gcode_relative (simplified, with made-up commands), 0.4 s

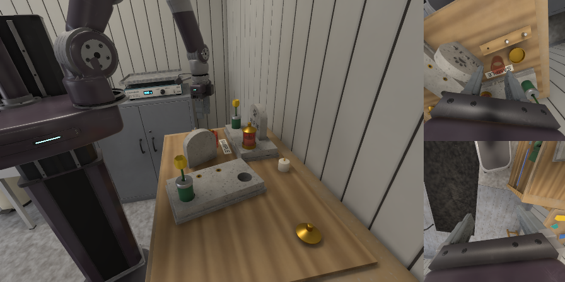R 344 -56 348, 0 0 -100, 0 100 0, 94. L -48 535 176, 1 -1 -100, -61 79 -1, 47. Base. Camera 635 205 460, -78 41 -48, 50 87 -7

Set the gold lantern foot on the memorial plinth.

T2 G91 G1 X-49.3 Y37.7 Z-60.6
